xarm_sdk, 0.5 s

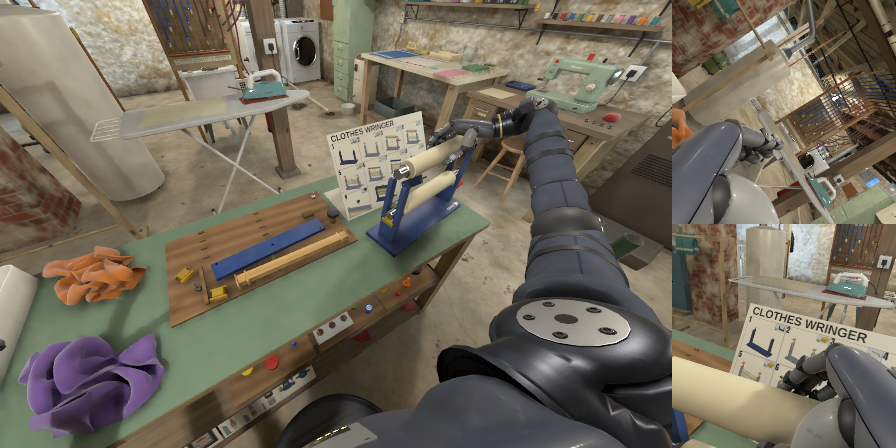R 525 -553 264, 8 62 -78, 93 23 27, 42, tips 17 18 125, 20 76 125, 4 74 125, -13 70 122, -27 72 109. L 415 339 290, 67 -72 17, -73 -68 -3, 96, tips 15 12 123, 21 -106 124, 4 -106 125, -13 -107 122, -28 -104 102. Base. Head -26 46. Camera 124 -37 583, 63 -30 -72, -43 -90 0
right.set_servo_cartesian([524.7, -553.0, 264.3, 160.7, -34.1, 114.8])
right.set_gripper_position(371)
right.move_thumb(16.9, 17.9, 124.6)
right.move_index(19.5, 75.8, 125.4)
right.move_middle(3.7, 73.9, 125.5)
right.move_ring(-12.8, 69.9, 121.6)
right.move_little(-26.9, 71.8, 109.1)
left.set_servo_cartesian([415.2, 339.3, 290.4, -10.5, -80.0, 143.4])
left.set_gripper_position(850)
left.move_thumb(15.0, 12.0, 123.1)
left.move_index(21.1, -105.6, 124.2)
left.move_middle(4.0, -106.2, 125.3)
left.move_ring(-12.5, -106.9, 121.5)
left.move_little(-28.1, -104.4, 102.2)
base.move(0.0, 0.0, 0.0)
head.move(-25.8, 45.7)

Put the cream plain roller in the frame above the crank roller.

right.set_servo_cartesian([523.7, -553.0, 222.8, 160.7, -34.1, 114.8])
right.set_gripper_position(238)
right.move_thumb(19.9, 59.9, 108.6)
right.move_index(20.1, 50.9, 118.8)
right.move_middle(4.5, 62.9, 122.4)
right.move_ring(-12.5, 67.3, 120.7)
right.move_little(-27.8, 69.8, 109.1)
left.set_servo_cartesian([414.2, 340.3, 290.5, -10.3, -79.9, 143.3])
